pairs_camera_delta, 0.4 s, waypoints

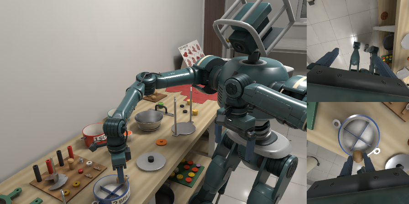R -121 278 932, 6 91 40, -20 -39 90, 31. L 252 144 796, 5 91 40, -55 -31 77, 110. Base. Camera 1526, -5 -91 -40

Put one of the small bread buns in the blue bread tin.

R: position x=-6 y=+6 z=+15 rotation rx=+0.2 ry=+0.0 rz=-0.2 grip=-1 | L: position x=+0 y=+0 z=+0 | base forward=+0 left=+0 turn_left=+0.0
